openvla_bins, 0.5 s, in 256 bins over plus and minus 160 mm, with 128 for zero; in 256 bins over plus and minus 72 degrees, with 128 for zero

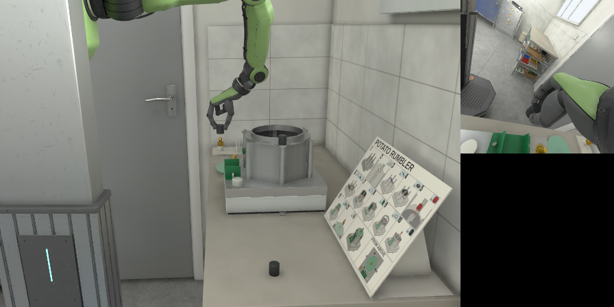R -35 -95 1416, -6 94 34, -96 -15 24, 19, tips 15 28 125, 24 62 125, 6 62 125, -10 43 55. Base. Camera 1360, -2 -95 -30

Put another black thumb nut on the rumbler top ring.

156 111 167 135 185 146 10 128 128 128 128 128 128 128 128 128 128 128 128 128 128 128
